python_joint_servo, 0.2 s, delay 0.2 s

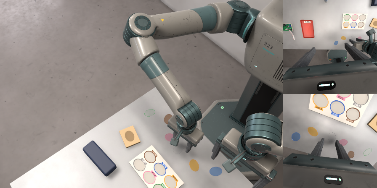R joints 106 27 -113 110 -81 71 -103, 551 -100 34, -1 0 -100, 3 -100 0, 49. L joints 117 26 -95 90 -66 97 -116, 602 114 278, 0 0 -100, 0 -100 0, 128. Torso joints 639. Camera 953 121 1100, -37 -40 -84, -69 72 -5
right.servo_j([1.852, 0.470, -1.974, 1.921, -1.417, 1.235, -1.800])
right.gripper.move(0.049)
left.servo_j([2.049, 0.461, -1.661, 1.576, -1.145, 1.692, -2.019])
left.gripper.move(0.128)
torso.move(0.639)

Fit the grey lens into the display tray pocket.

right.servo_j([1.848, 0.479, -1.973, 1.895, -1.421, 1.241, -1.855])
